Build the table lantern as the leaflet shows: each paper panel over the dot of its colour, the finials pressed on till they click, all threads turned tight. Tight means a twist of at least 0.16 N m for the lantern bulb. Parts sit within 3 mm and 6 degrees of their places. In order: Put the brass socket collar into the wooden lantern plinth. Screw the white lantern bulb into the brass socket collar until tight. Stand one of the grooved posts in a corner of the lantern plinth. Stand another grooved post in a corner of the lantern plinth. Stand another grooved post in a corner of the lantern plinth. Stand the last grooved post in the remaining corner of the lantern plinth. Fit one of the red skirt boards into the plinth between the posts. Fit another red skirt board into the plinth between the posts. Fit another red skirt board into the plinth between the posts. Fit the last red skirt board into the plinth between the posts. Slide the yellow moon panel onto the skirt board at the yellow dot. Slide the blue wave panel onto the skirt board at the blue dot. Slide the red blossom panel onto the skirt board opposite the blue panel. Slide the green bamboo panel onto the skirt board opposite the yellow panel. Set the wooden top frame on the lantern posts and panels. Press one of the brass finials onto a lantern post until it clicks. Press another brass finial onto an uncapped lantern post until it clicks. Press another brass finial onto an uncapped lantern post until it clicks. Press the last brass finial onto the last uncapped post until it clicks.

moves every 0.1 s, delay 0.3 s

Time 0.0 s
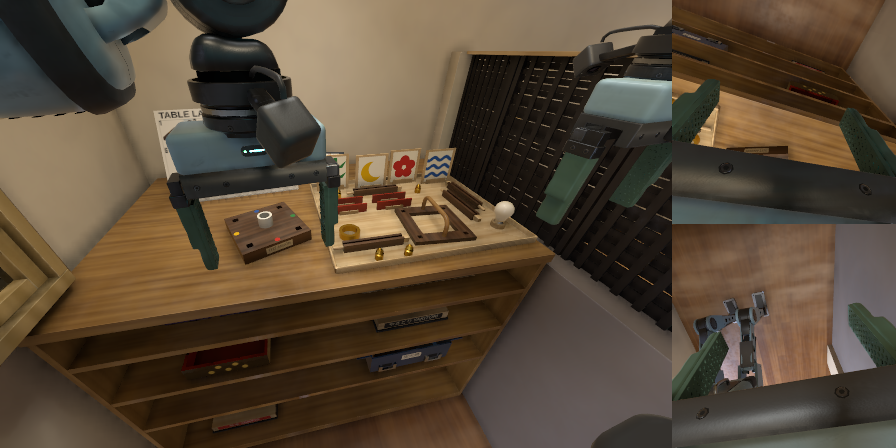C535 R570536307499600501595500530110e626499256 L482544297500600500405500470110e417503257

hold
R500498500 L500498500
R500493500e499492498 L500492500e500505505
R500486499e499483496 L500485499e500504508
R500479499501500500500e499477495 L500480499501500500500e501498507
R500475499e498474494 L500475499e503492504
R501473499e497473495 L500474499e504490503
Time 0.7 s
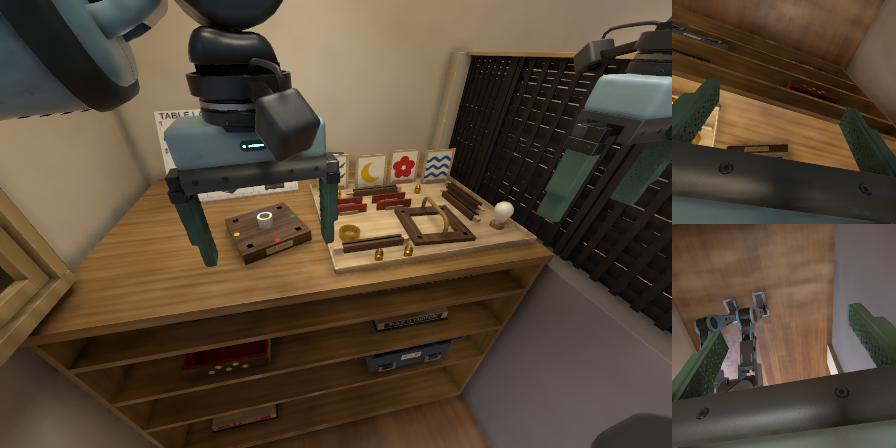C535 R570536307499600501595500530110e626499256 L482543297500600500405500470110e417505258

R500476499e498474495 L500476500e504487501
R500479500e499476496 L500479500e504485500
R500479500501500500500e499476496 L500479500500500501500e504485499
R500479499e500475495 L500479500e503484498
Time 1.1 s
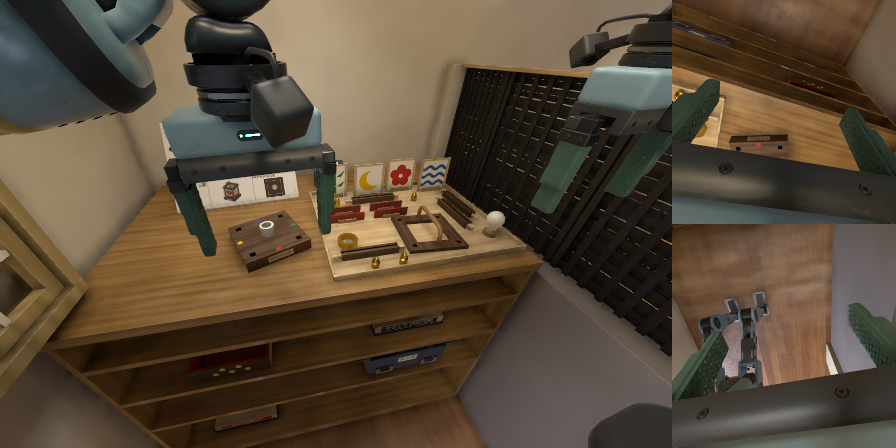C535 R569534310499600502595500530110e624498257 L481542300500600501405500470110e417512263

R500478499e499473494 L500478499501500500500e503483497
R501479499e499473495 L500479499e503483496
R500479499e499473495 L500479499e505483495
R500478500e498472494 L501478500e506482494
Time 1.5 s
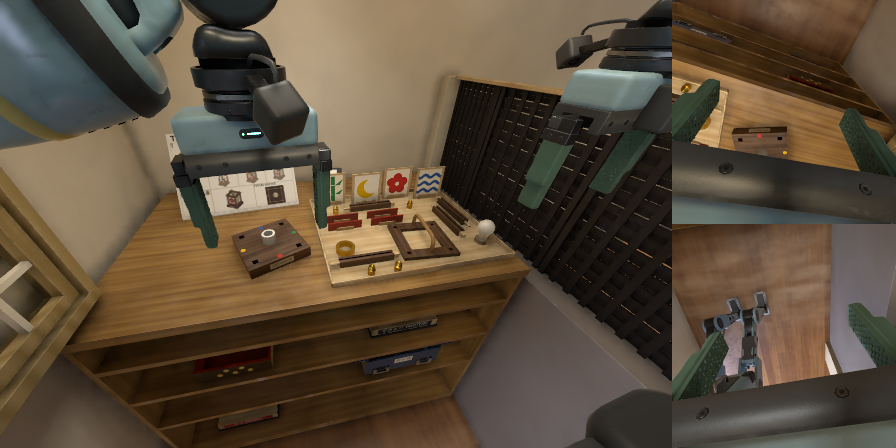C535 R567535314499600503595500530110e622497259 L480543304499600501405499470110e417516267

R500479500e497472494 L501479500e506484494
R500481500e497473494 L500481500e507485493
R500482501e496474495 L499483500e508487492
R500486502e495475496 L499487501499500500500e509491491
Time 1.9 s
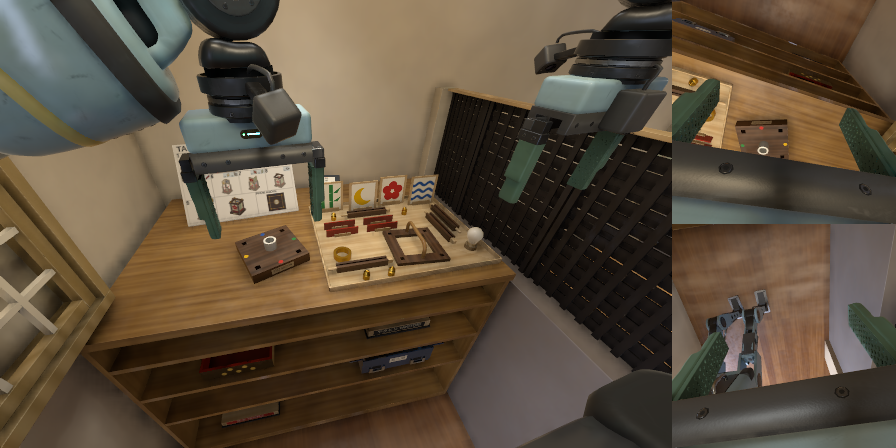C535 R566537320499600503595500530110e619497264 L478545310499600502405500470110e417519272

R499493503499500500500e495479498 L499494502e509496492
R499501503498500500500 L499502503498500500500e507505497
L499505503e503508501
R500502501
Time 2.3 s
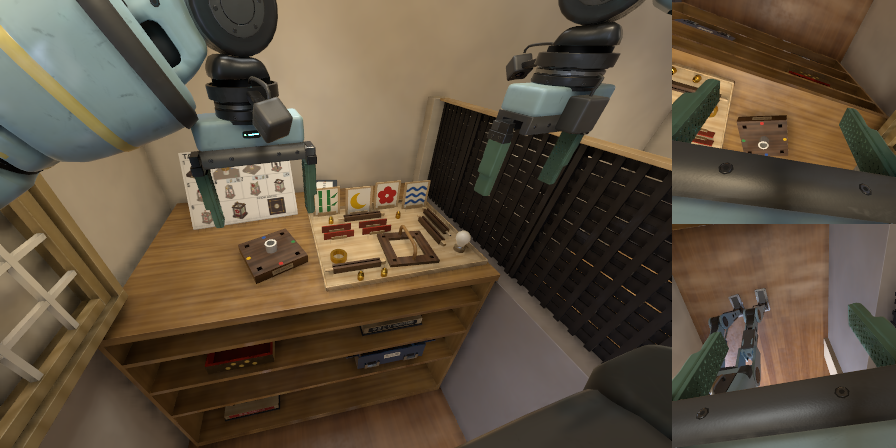C535 R562540330499600503595500530110e614495271 L475548320499600501405500470110e417524278

L501496500501500500500
hold
hold
Re497496497
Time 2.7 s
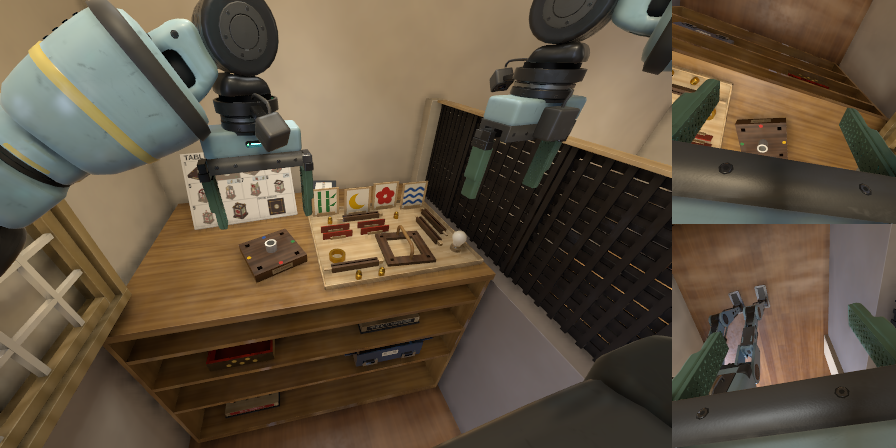C535 R561543333499600500595500530110e612494274 L474551323499600499405499470110e418528279

Re494491494
Re492488493
R503499496500502502460 L503500502502501498460
R509502490499505506500e518512492 L509506508504502493460e495501499
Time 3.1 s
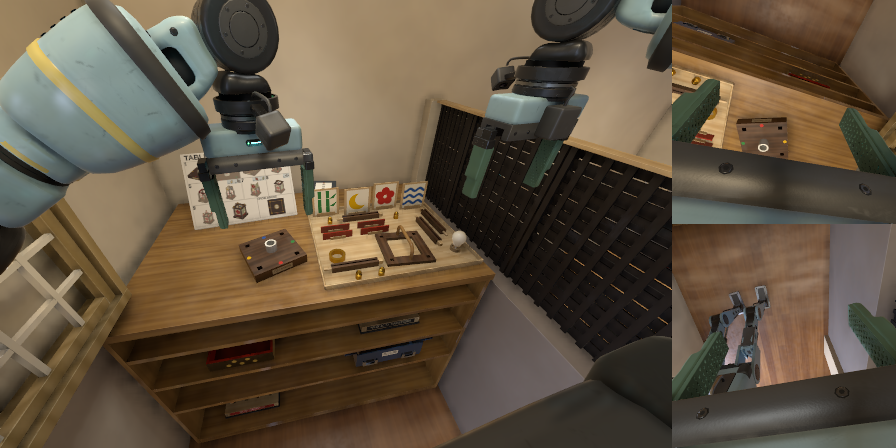C535 R561543333499600501595500530110e612493274 L474551323500600500405499470110e418527279

R513506482497509511500e535530488 L518511517507503487460e491503499
R514510473495512517500e545543482 L527512526510504481460e490510500
R507514466493512522500 L530512530513504477500
R495516464491509524500 L529508531515504476500
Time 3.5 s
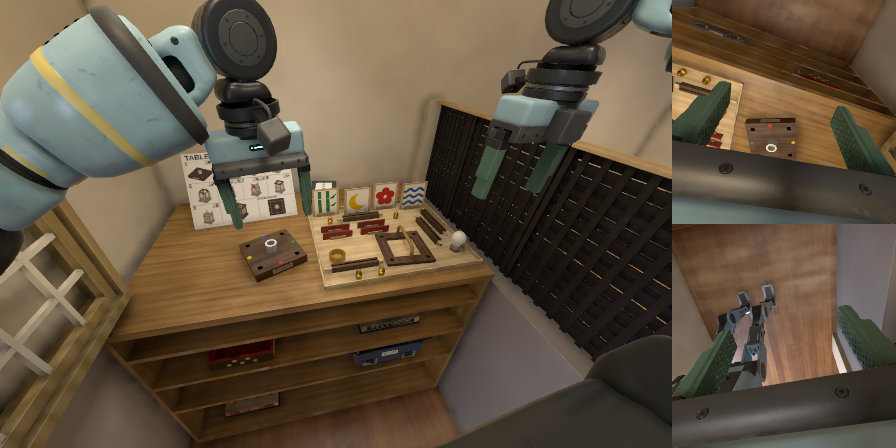C535 R564544330493600500597507525086e614493271 L477553326507600503404507472084e418528280

R484514466490505521500 L524504528514503479500
R480510472491501517500 L518501523512502483500
R479507476492498514500 L513499519510501486500
R479506477492497512500e506532505 L511498517510501487500
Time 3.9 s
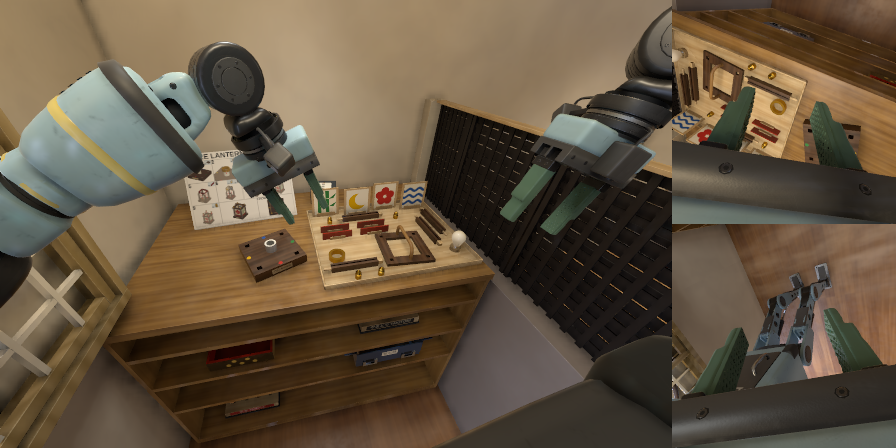C535 R565550316461592492592539508070e632516264 L488557338538590520411542483052e413536280

R473504472491495513500e503526505 L512496520512500485500
R465502465490491514500e500523510 L512493525516500482500
R466502469491490511500 L508493523515499483500
R475502481494492507500e487550535 L503492517512498488500
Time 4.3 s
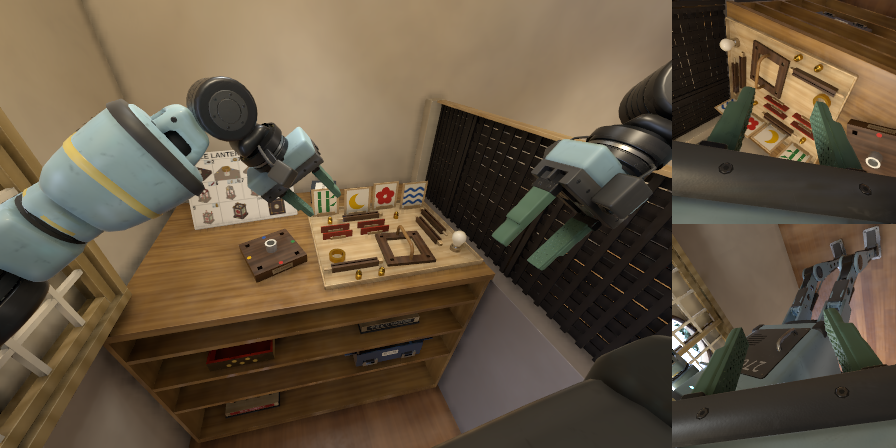C535 R556553305444580480582558504070e638535265 L495557346557576532422562492052e412545280

R482502489497493504500e484541532 L501493513509498491500
R483502489498493502500e482529529 L501493511508499491500
R481503489498492501500 L499494511509498491500
R473505492500489499500 L496488516513497488500
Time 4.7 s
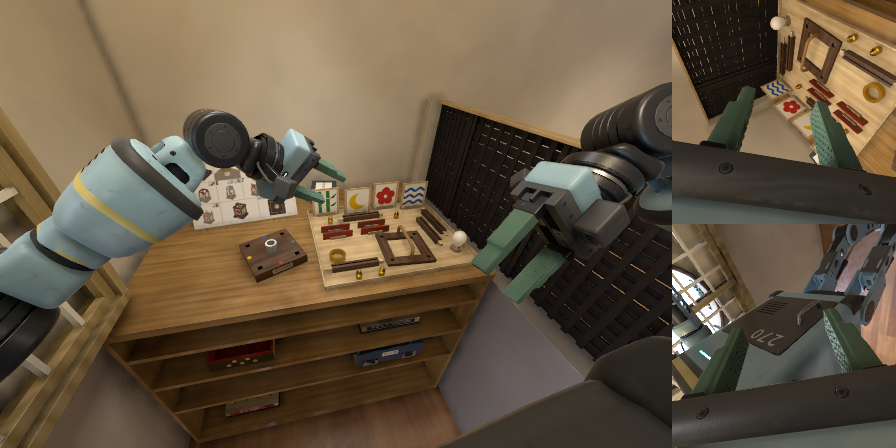C535 R543553294437569465572569506070e635551275 L498554354570555546436577505052e410554279

R463509495503486495500 L492487520517495485500
R455510498508486489500 L486485521519493483500
R453510501513487486500 L480482518521492483500e492528490
R455509500517489484500e430479547 L474482514521491484500
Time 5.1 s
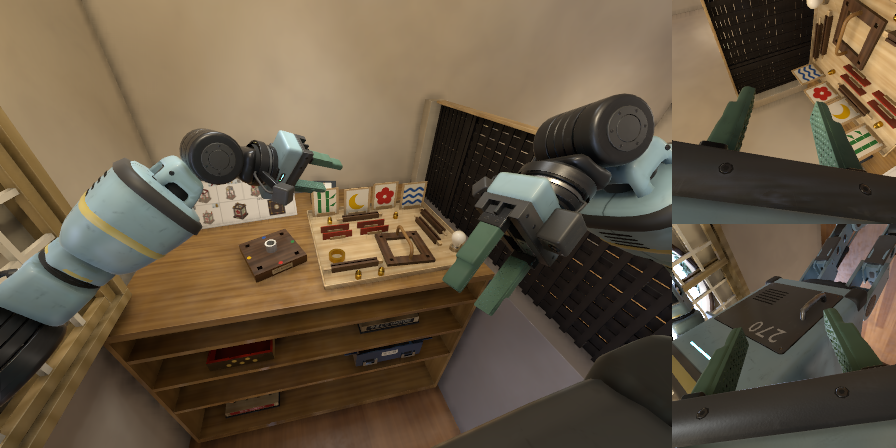C535 R533556290443569455571569516070e624564290 L497550361576535555449585516052e408561278

R459508499519491483500e441461534 L471483511521489485500
R465506499521493484500e450449523 L467484507521488486500
R469505501521495485500e454446515 L463487503521487487500
R472505502522496486500e456445508 L459490499521486488500
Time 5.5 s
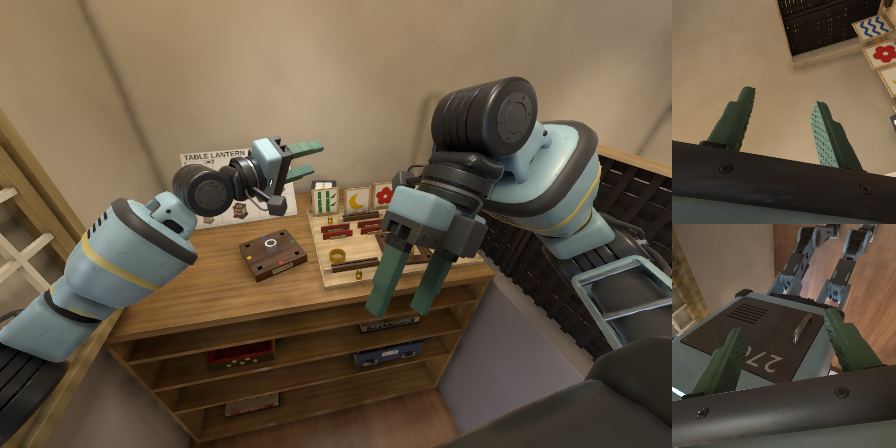C535 R514560290469587462578546542070e595562314 L488543368572497570467587537052e406573274

R475503503524497487500e458443500 L456491496521485489500
R479501504524498488500e460443492 L454492490521484490500
R481501506524499488500e462444486 L453496485520483490500
R485501511524499488500e464448481 L452500480519482491500
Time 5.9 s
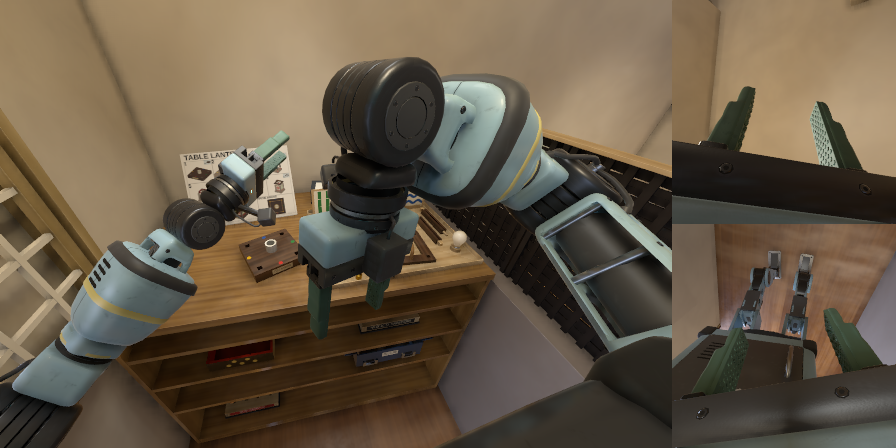C535 R501563290493599491581511557070e573540321 L471537368554462576473577558052e406588267

R489500516523498487500e467452477 L452501476520482492500
R499502526516497485500e481463480 L453504471519481492500
R508504534508497485500e495476486 L456506469518481493500e512525479
R509503525503498491500e501488493 L473505479512488496500e509516487
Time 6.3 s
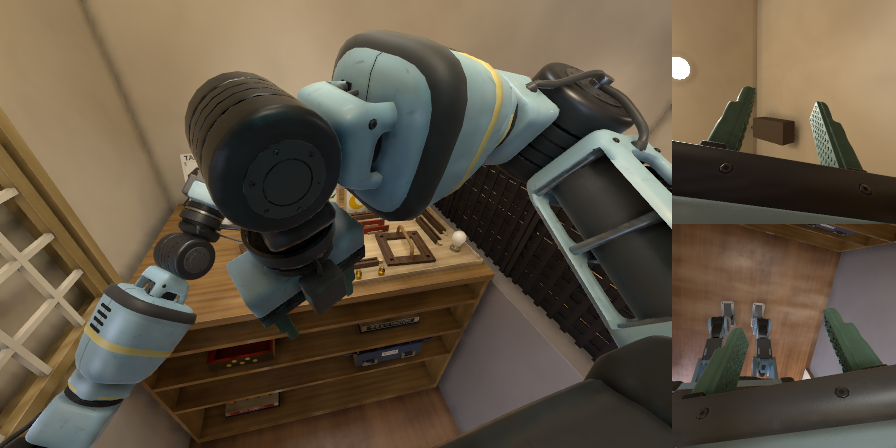C535 R493564294512596527579475556070e556516316 L451535362528435571466562571052e410602259

R505501510 L491501493e504505496
R501500501500500500500 L499498499501499499500e502500500
Le501500501
hold
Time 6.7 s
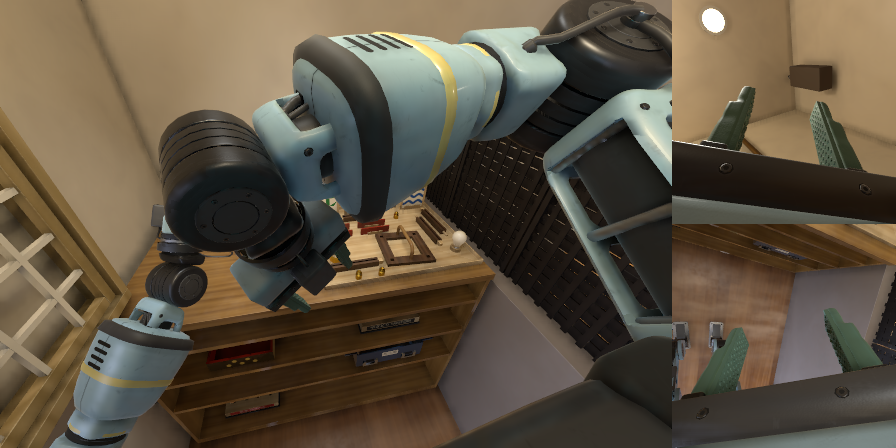C535 R495565305527589538571455555070e551505310 L436537351508420559455549574052e413612250

hold
hold
hold
hold
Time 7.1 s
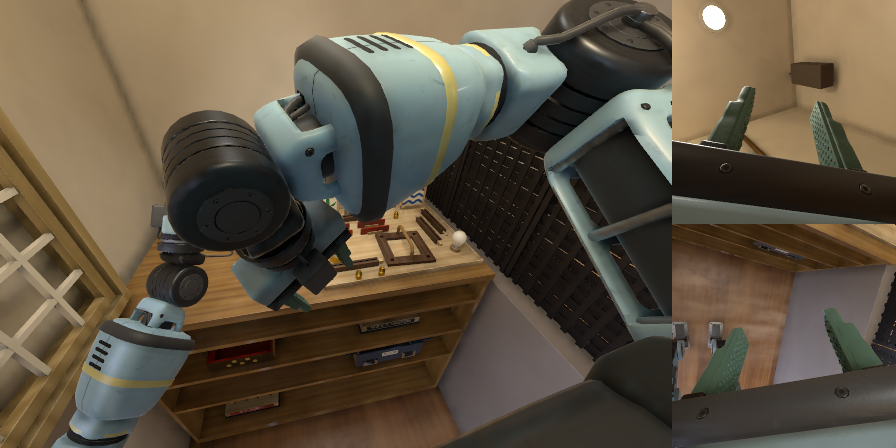C535 R495565305527589538571455555070e552504310 L436537351507419559455550574052e414612250

L500499501
hold
hold
hold
R510504514493499498500e516498500 L484505482507492498500
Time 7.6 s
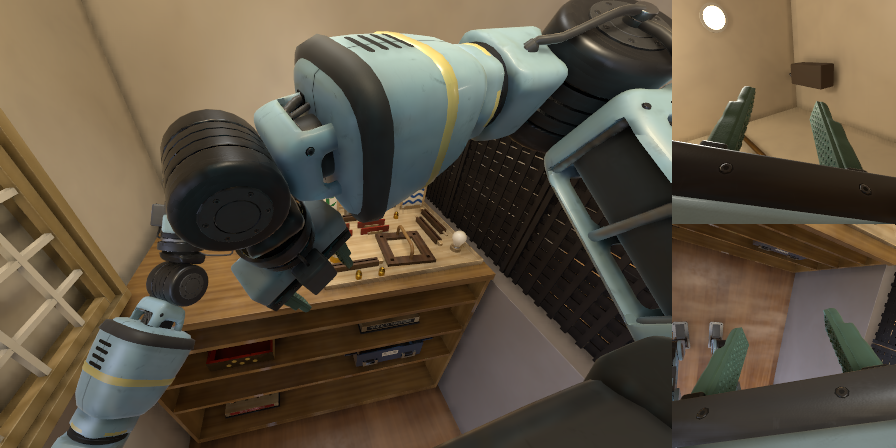C535 R495565305526589538571455555070e552504310 L436537351507419559455550574052e414612250

R521507528486498498500e532506505 L468511464514484497500
R527508534483498500500e541517510 L464516456516481496500
R528508534483498503500e542524511 L467517455516481497500
R527505534485497506500e544523507 L472519452515482497500
R527504534487497509500e544523503 L475522451514482497500
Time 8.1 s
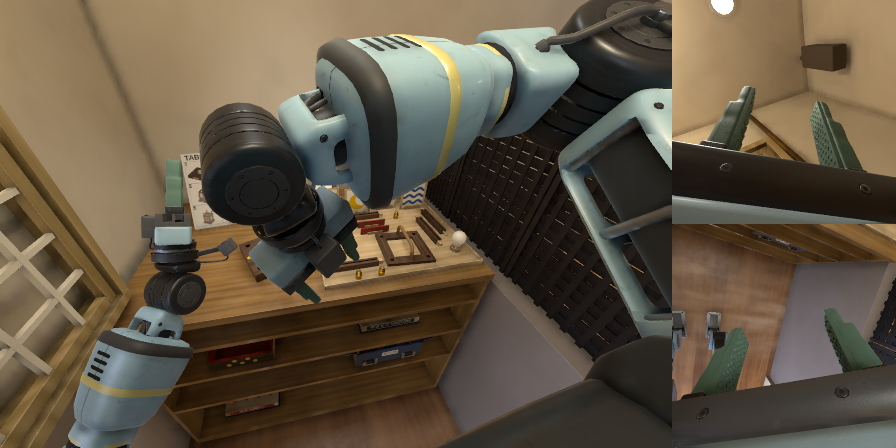C535 R499566311527592530569460560070e558505311 L429539344499414551448544573052e415615246

R528503534490497511500e546521498 L479523450513482498500
R529502534492497513500 L483525449512482499500
R525503528495497511500 L487529450510483499500
R518501520497498509500 L491529451508484499500
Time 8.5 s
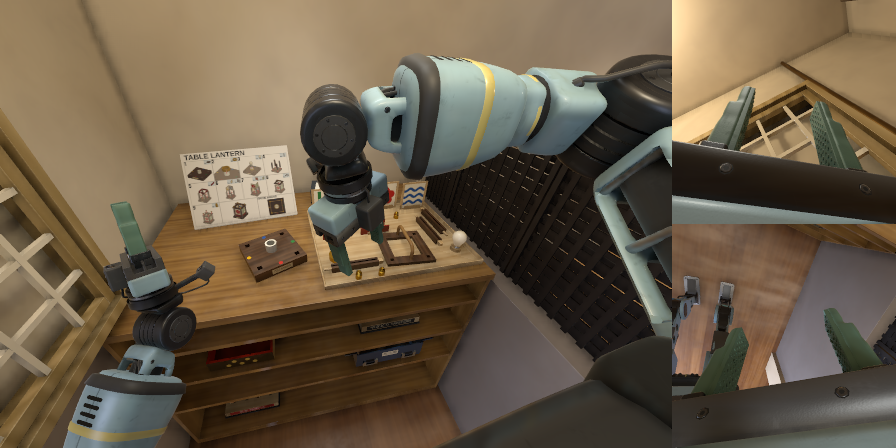C535 R511569325518598508569481570070e577515314 L416547324484406530431532564052e417622235

R509500510499499505500 L494530451507485499500
R503500503 L497532452505485500500
L500533454501486500500
L504535457497487500500
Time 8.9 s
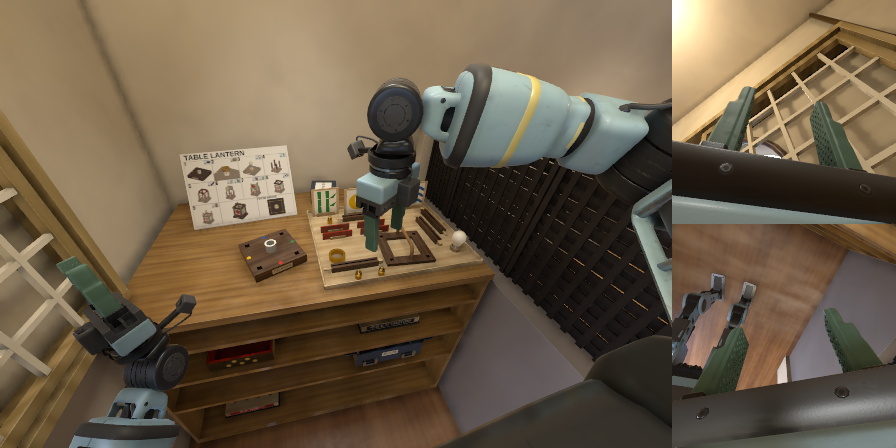C535 R521569337501600500568499574070e592523312 L410559303478403512417525549052e420628221

L508535458495487500500
L510535459492488500500
L511532458490488500500
L512530456490488501500
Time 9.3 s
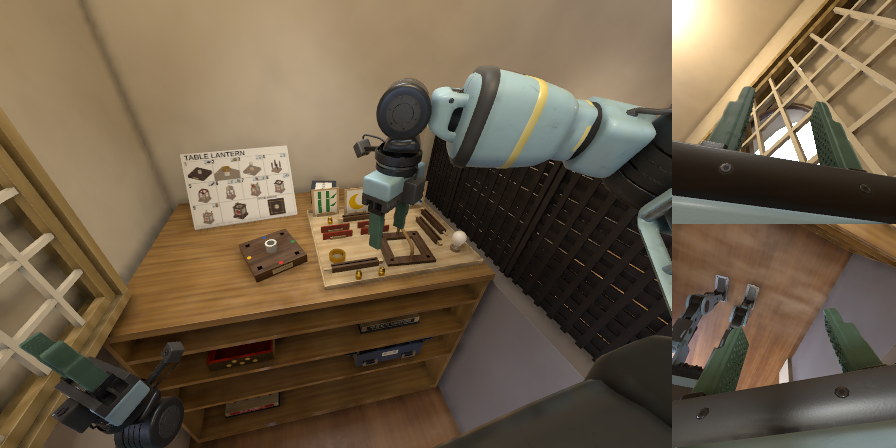C535 R522570338500600500568500574070e594524312 L411573284476403506408525531052e426631204

L513526455489489503500
L514523454488489503500
L515518453488488504500
L516515452487488506500
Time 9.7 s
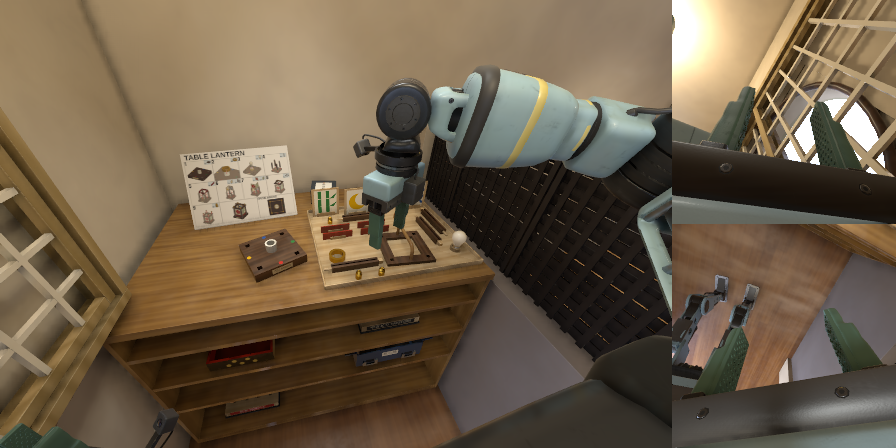C535 R522570338500600500568500574070e594524312 L415587266474405515404527511052e433630181

L517511452486489507500
L517507453486490507500
L515503462488492506500
L512501473491495505500
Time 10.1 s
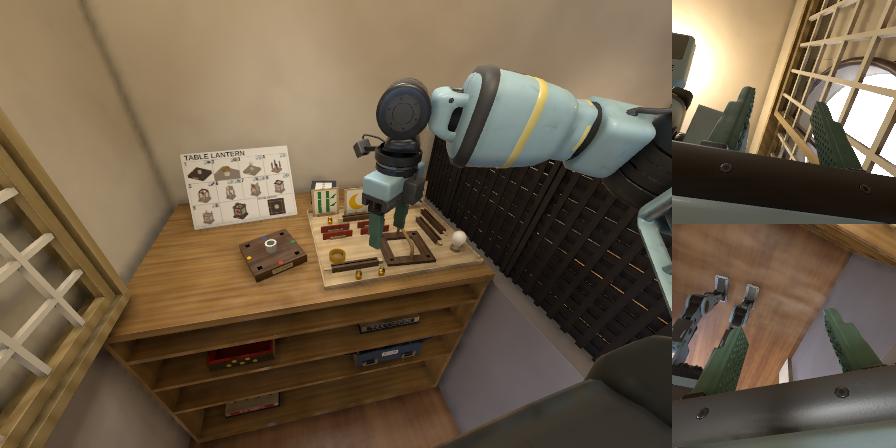C535 R522569338500600500568500574070e594524312 L421595245477407529403521489052e440620157

L506500486496497503500
L501500496499499501500
hold
hold
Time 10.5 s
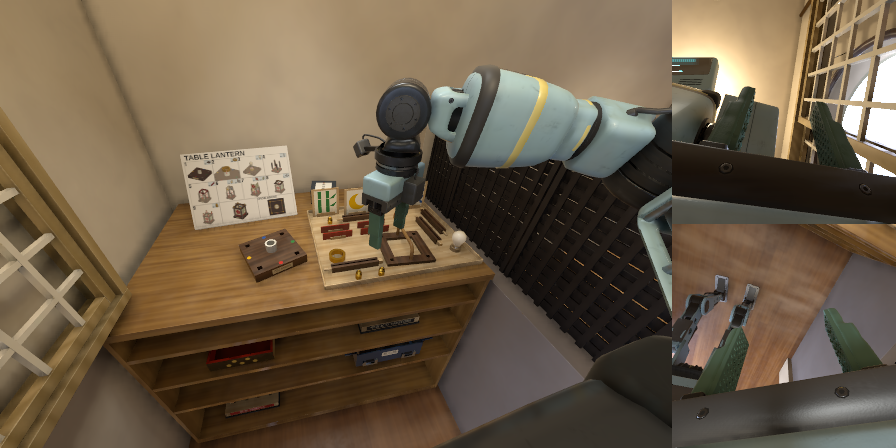C535 R522569338500600500568500574070e593524312 L428597229480412544404509475052e445605140

hold
hold
L500501500
L500502499
hold
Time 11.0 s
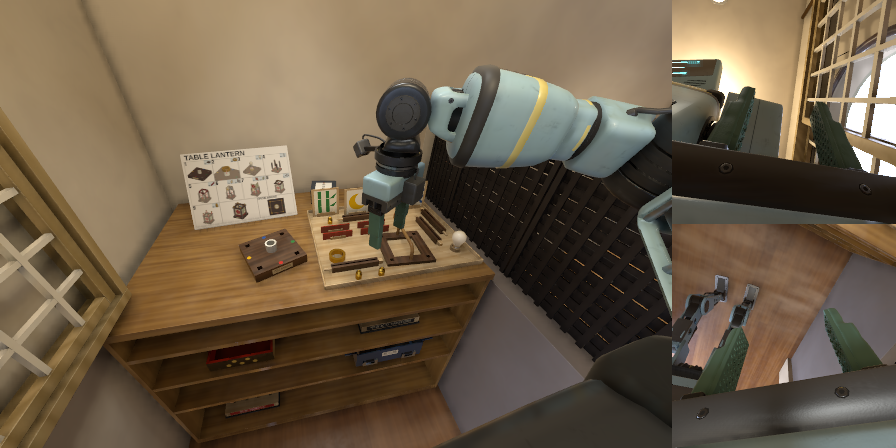C535 R522569338500600500568500574070e594524312 L428597228481413545404508474052e445604139

hold
hold
B503500501
B512500504
B526499508
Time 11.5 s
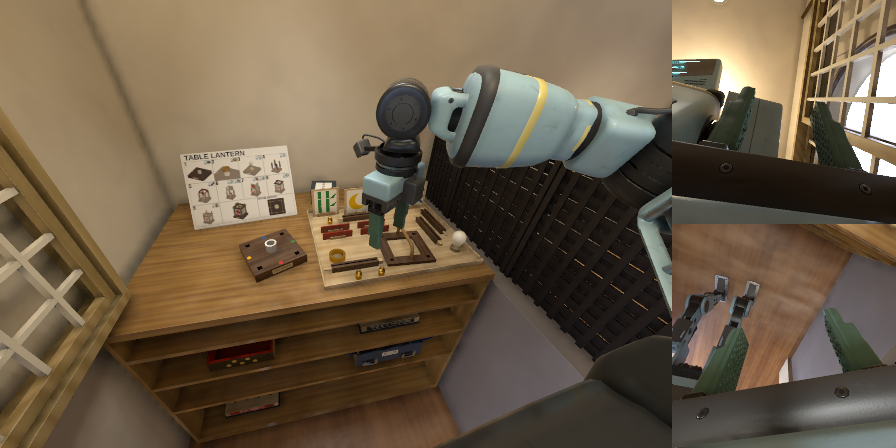C535 R522569338500600500568500574070e594524312 L428597228481413544404508474052e445604139

B539499511
B550499514
B557499517
R499500501 L499500501 B562499518
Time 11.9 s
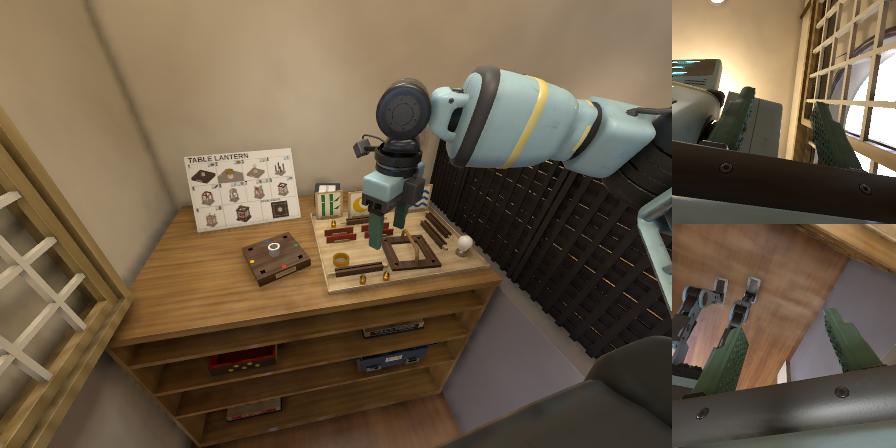C535 R522569338500600501568499574070e594524311 L428597228481412544404508474052e445604139

B563500518
B560500518
B555499517
B548499515
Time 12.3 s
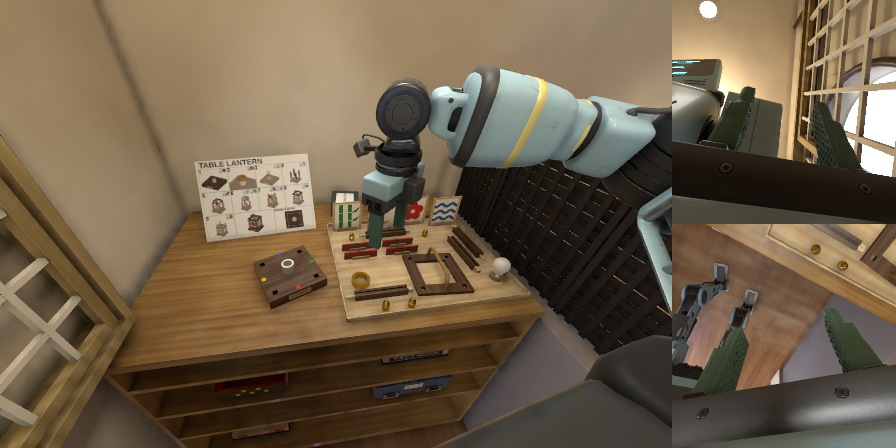C535 R522569338500600501568500574070e595524308 L428597228481413544404508474052e446604136

B537499511
B524500507
B511500503
hold
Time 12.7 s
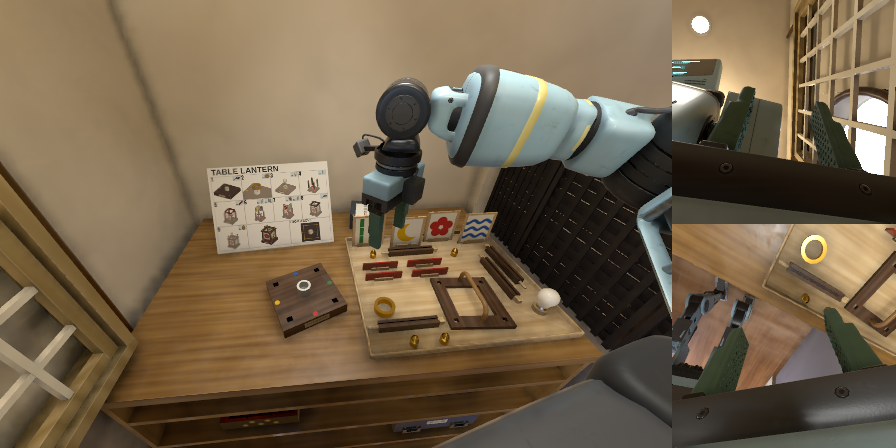C535 R522570338500600500568500574070e595524308 L428597227481413545404508474052e445604136

hold
hold
hold
hold
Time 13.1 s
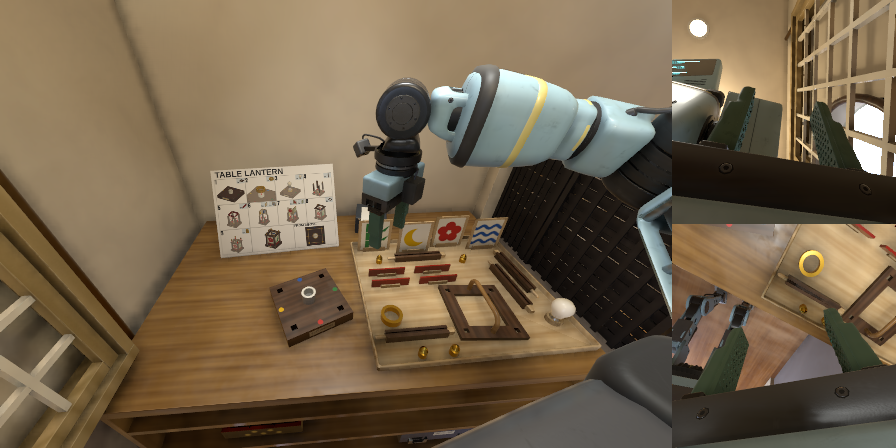C535 R522569338500600500568500574070e593524312 L428597228481412544404508474052e445604139

hold
hold
R502508500500501500500
R504517502500502500503
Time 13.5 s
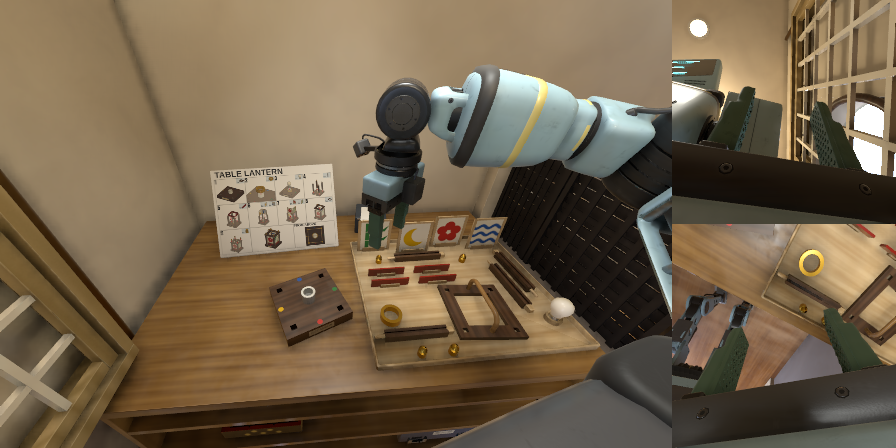C535 R522570338500600500568500574070e594524311 L428597228481413545404508474052e445604139

R507527504500502500500
R508535505500503500500
R509542505500504500500
R510545505500505500505e509517500
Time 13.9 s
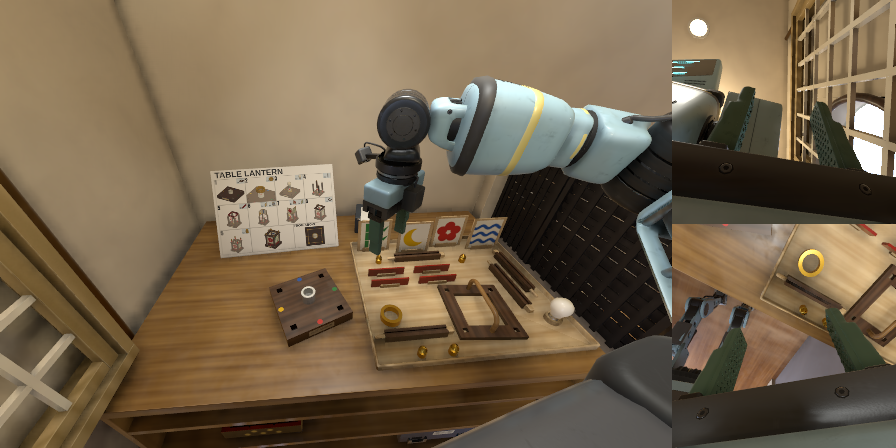C535 R523574339500600500569500572073e594525312 L428597228481413545404508474052e445604139

R511547505500504500500e508517499
R511547505500504500500e508518499
R511546506500505500500
R511548506500505500500
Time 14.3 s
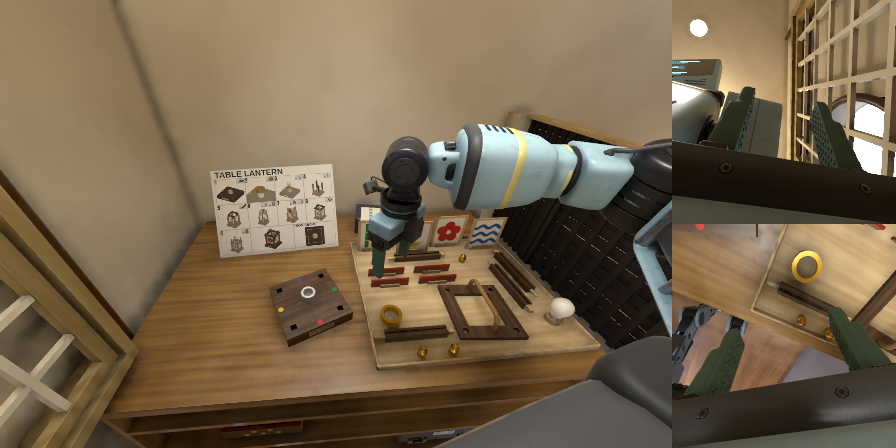C535 R527593341500600500573500568078e598533312 L428597227481413545404508474052e445604139

R511546506501504500500
R511546505501504500500
R510543505500504501500e501516500
R509538504500504501500
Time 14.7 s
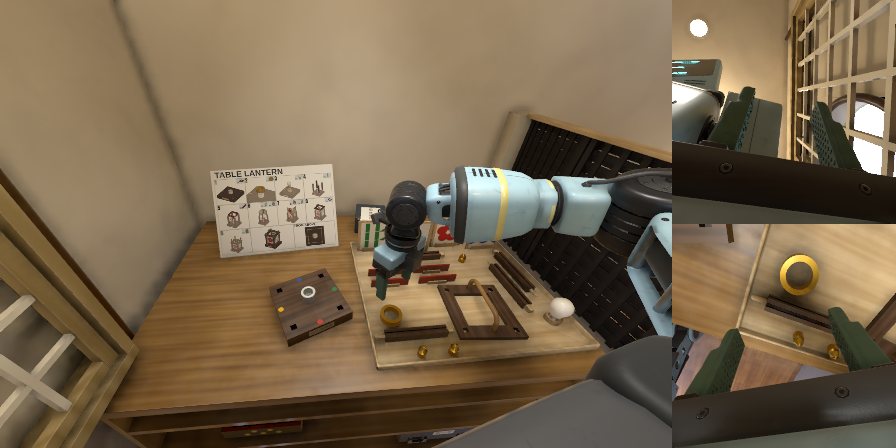C535 R532613344500600500578500563078e600542312 L428597228481413545404508474052e445604139

R507529503500503500500
R505521502500502500500
R502510502
hold
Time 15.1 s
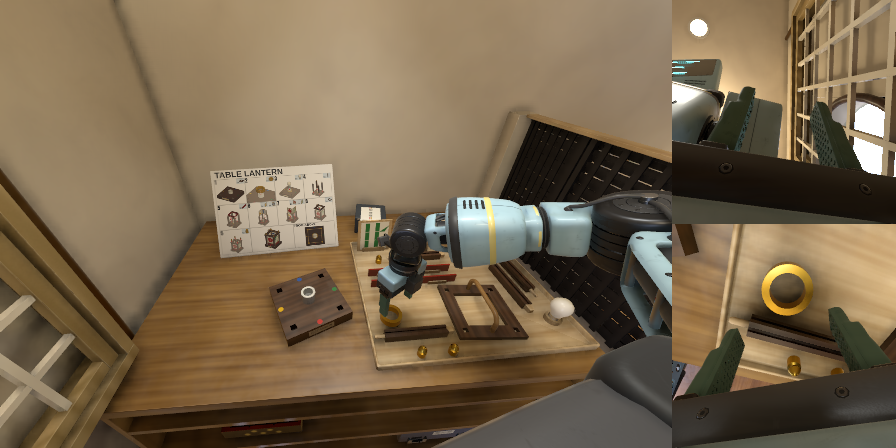C535 R536631346500600500581500558078e600549312 L428597228481413544404508474052e445604139

R500500500
hold
R500501500
R498506504
R495512508
R495518508
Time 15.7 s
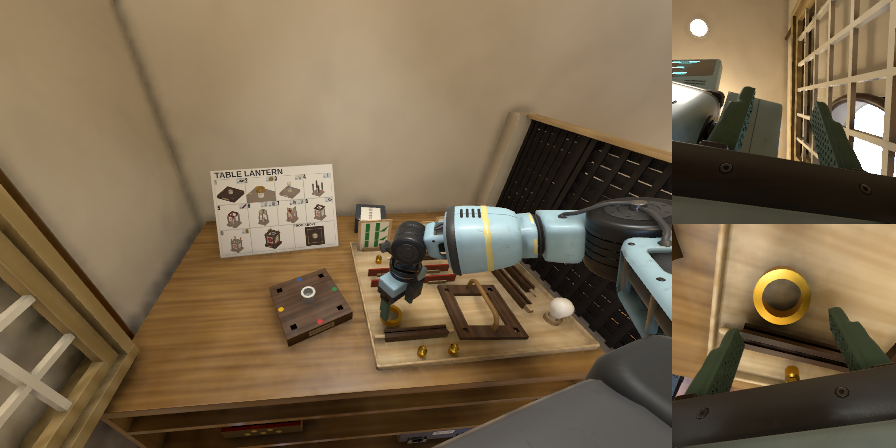C535 R537635346500600500582500557078e600552313 L428597228481413544404508474052e445604139

R496522506
R499521503
R500518500
R500510500
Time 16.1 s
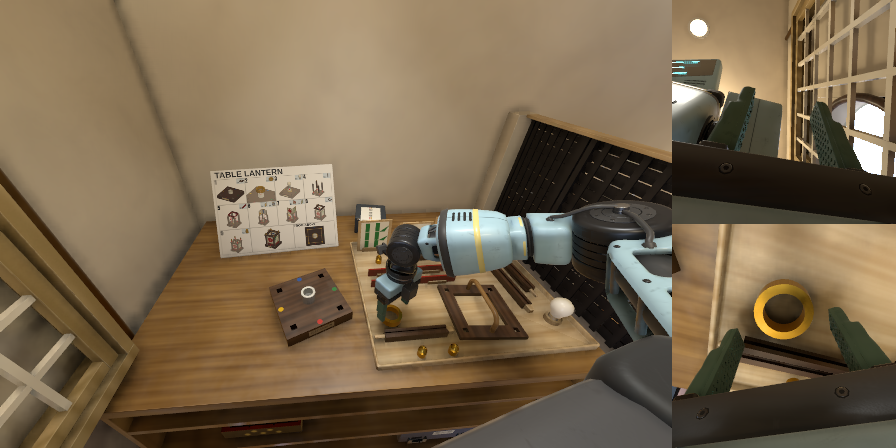C535 R536640349500600500582500557078e597554314 L428597228481413545404508474052e445604139

hold
hold
R500500500500500500460
R501500500500500500460
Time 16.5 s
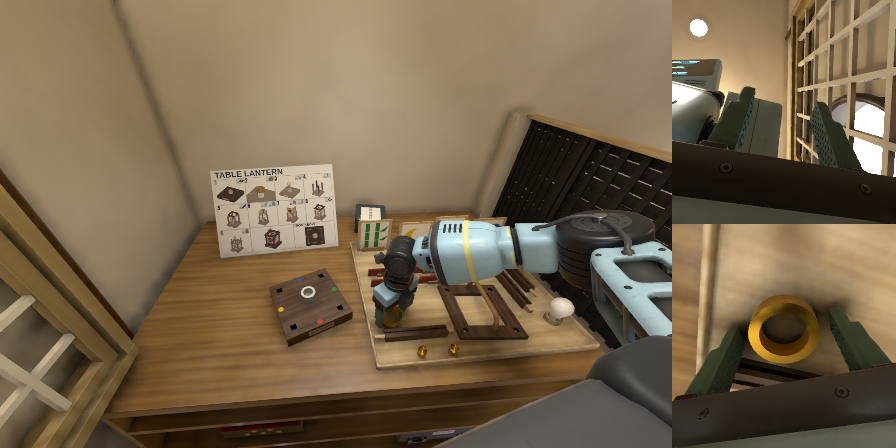C535 R535647349500600500582500557078e595558315 L428597228481413545404508474052e445604139

R500500500500500500460
R500500500500500500460
R500500500500500500490
R500500500500500500490
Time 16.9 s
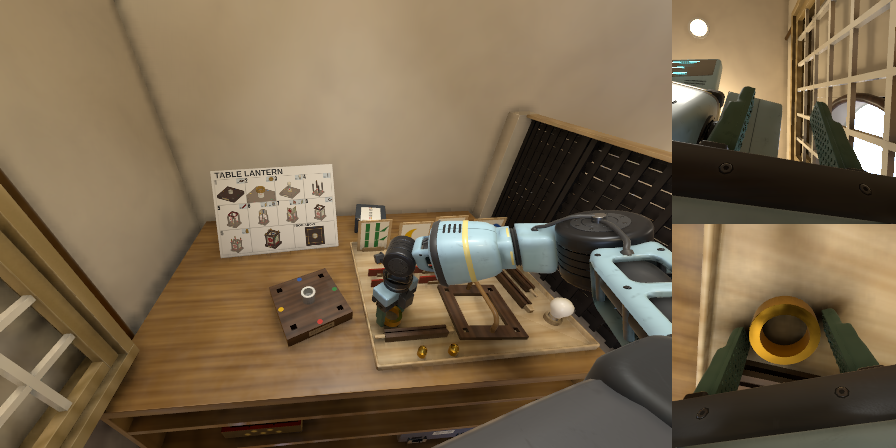C535 R535647350500600500582500557060e595558315 L428597228481413544404508474052e445604139

R500500500500500500490
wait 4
R500491500e501492501
R496482501
R482478503500501500500
R466480506500503500500
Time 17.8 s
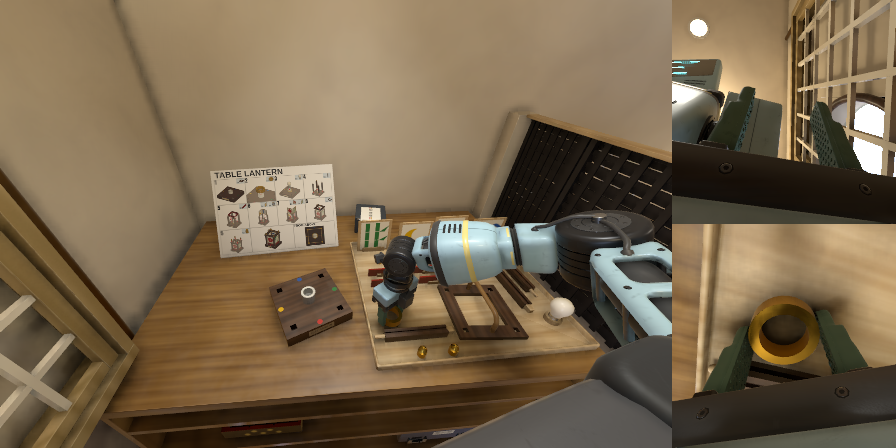C535 R535647349500600500582500557057e595558315 L428597228481413545404508474052e445604139

R455483509500503499500
R449485509500503499500
R448486509501503500500e454496512
R448486509501503501500e453496509
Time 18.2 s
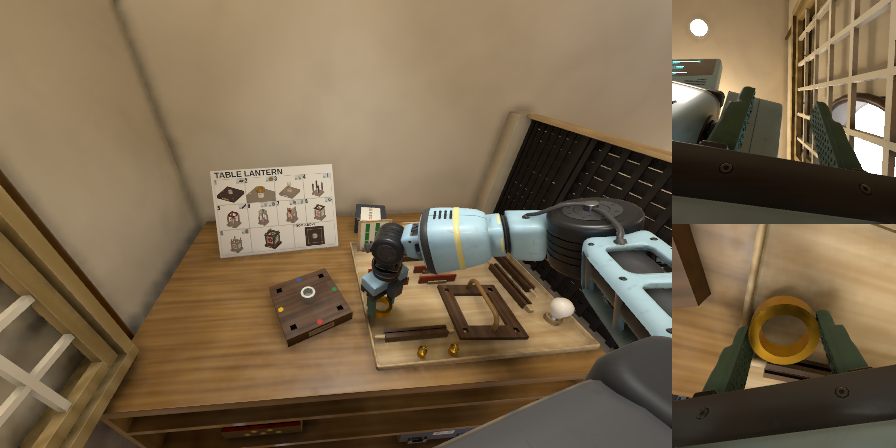C535 R526638351500600500584500555057e590555317 L428597228481412544404508474052e445604139

R448487509500503500500e451498506
R448490509500503500500e449501503
R450493509501503500500e450503500
R455495508501503500500e453504496
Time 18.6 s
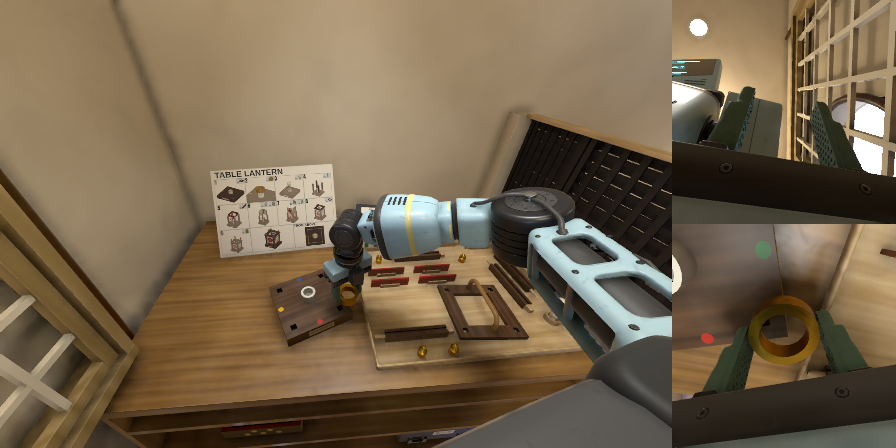C535 R503632356500600500586500551057e571553322 L428597228481412544404508474052e445604139

R465499505500502500500e461505495
R475499505500502501500
R487500503
hold
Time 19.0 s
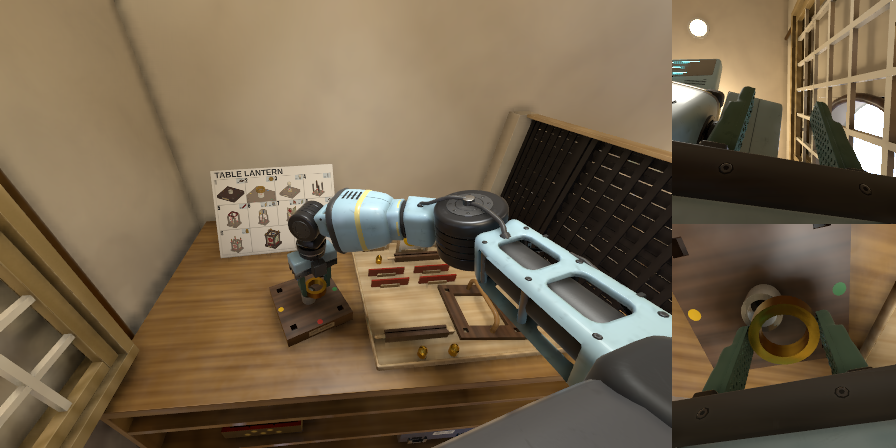C535 R483629359501600500588499547057e549555322 L428597228481413544404508474052e445604139

hold
hold
hold
R501502499
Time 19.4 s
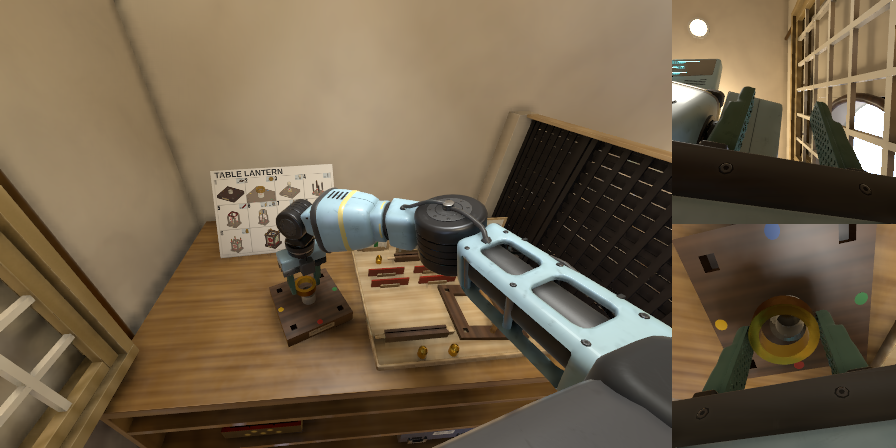C535 R478629360500600500589500546057e541556321 L428597228481413544404508474052e445604139

R503503499
R504504499
R503504499
R502505498
R501506499
